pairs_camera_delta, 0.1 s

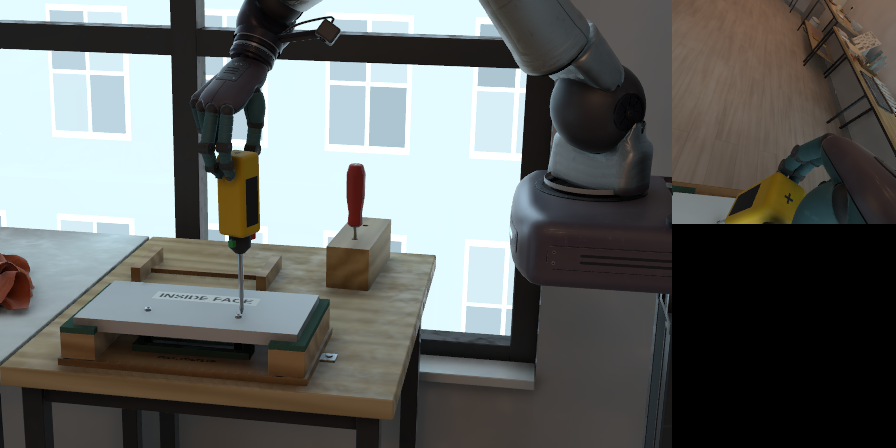R -129 -76 1445, -1 96 28, -55 23 -81, 36, tips 16 19 125, 24 70 125, 6 70 125, -10 43 56, -22 42 51. Base. Camera 596, 2 -96 -27

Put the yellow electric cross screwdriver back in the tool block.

position x=+4 y=-21 z=+11 rotation rx=+0.0 ry=+2.2 rz=+0.5 grip=-15 thumb thumb_x=+1 thumb_y=+36 thumb_z=-12 index index_x=-2 index_y=-17 index_z=-5 middle middle_x=-1 middle_y=-19 middle_z=-8 ring ring_x=+0 ring_y=-1 ring_z=+1 little little_x=+0 little_y=+0 little_z=+0 | base forward=+0 left=+0 turn_left=+0.0
